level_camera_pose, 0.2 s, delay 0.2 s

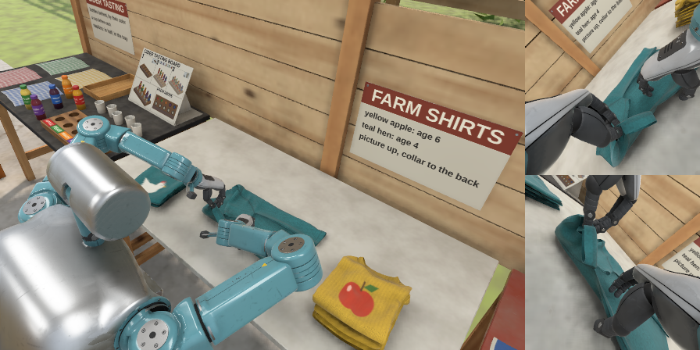R -24 882 826, 8 98 21, 33 -22 92, 55, tips 15 12 124, 21 82 125, 4 82 125. L -126 812 906, 3 100 2, -81 3 -58, 0, tips 16 -42 123, 20 -56 125, 4 -53 124. Base. Camera 906, 3 60 80, 100 -4 0
R494720457508598521533478592055t500500500i500500500m500500500 L469703477503600502419503442000t500500500i500500500m500500500 B500500500

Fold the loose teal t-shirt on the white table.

R498721461508597521534477591055 L469703476503600502419503442000t502485494i500511496m500504498
